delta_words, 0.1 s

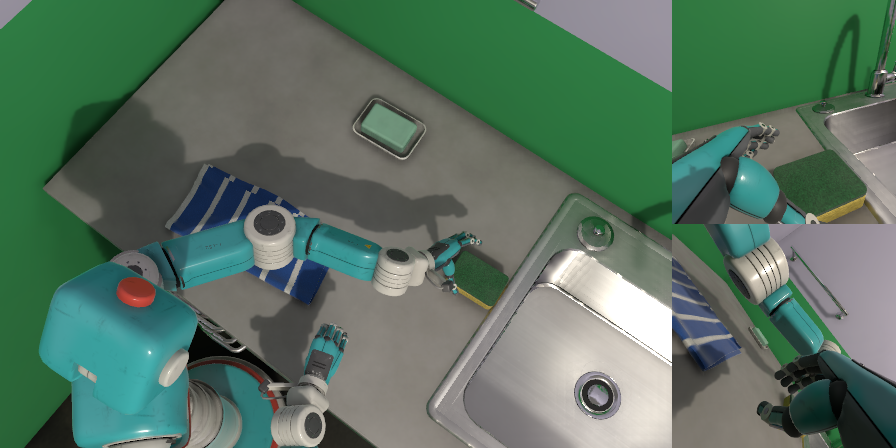R -8 1087 195, 18 84 52, 27 -55 79, 24, tips 10 14 82, 13 47 83, 3 48 82, -8 48 80, -19 50 72. L 233 1103 319, 66 71 -25, -44 10 -89, 63, tips 10 16 77, 14 -77 77, 2 -78 78, -9 -78 76, -18 -73 64. Camera 2091, 1 94 34, 100 -1 0

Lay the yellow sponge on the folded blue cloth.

R right 1 down 1 away 1 tipaway 0 open 1t500500500i500499500m500501500r500500500l500500500 L left 1 away 1t500500500i500500500m500500500r500500500l500499499
